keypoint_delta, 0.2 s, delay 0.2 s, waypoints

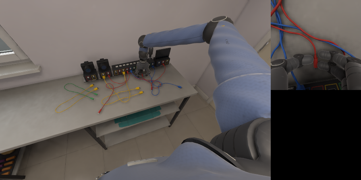R 67 704 798, 1 100 8, -100 1 -2, 10, tips 0 -17 159, 15 16 160, -15 15 160. Base. Head -19 49. Camera 708, 0 76 65, 100 0 0

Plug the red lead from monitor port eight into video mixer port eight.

R500503499497500499506499499t500501500i500499501m500497500 B500500500
